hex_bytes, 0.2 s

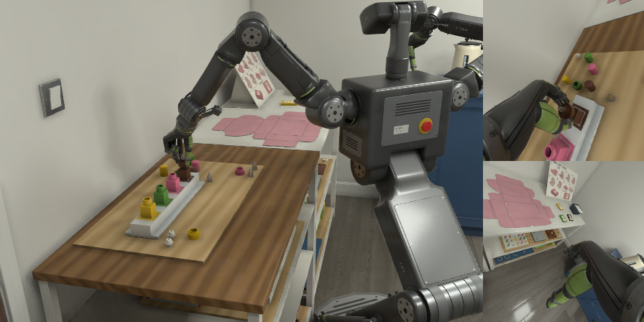R 613 394 1926, 0 100 0, -34 0 94, 96, tips 15 -12 123, 21 106 124, 4 106 125, -13 107 122, -28 104 102. L -208 592 1534, 1 100 1, 61 0 -79, 29, tips 15 -23 125, 25 -67 126, 6 -68 127, -10 -40 66, -21 -39 59. Base. Camera 707, -1 36 93, 100 3 0

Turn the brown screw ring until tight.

8008008008008008000008008008008008008008008008008008008008008008008037FF8077FF8048C8DA38177BB7D67EB7ED7ED8008157E28017FF7E07FD8007E4800800800
